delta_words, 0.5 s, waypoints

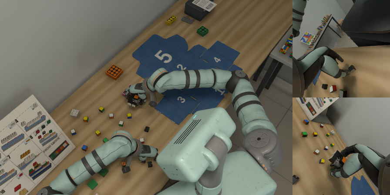R -50 1060 665, -2 100 0, -92 -2 40, 50, tips 13 8 105, 20 70 105, 6 70 105. L 3 1125 427, 0 100 0, -98 0 -22, 18, tips 13 -18 105, 13 -61 106, 5 -36 62. Base. Camera 1185, -1 84 54, 100 1 0

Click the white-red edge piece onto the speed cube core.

R down 63 near 55 tipright 1 close 15t502540489i498479497m498479495 L right 1 close 1t500500500i500501500m500500500 B500500500
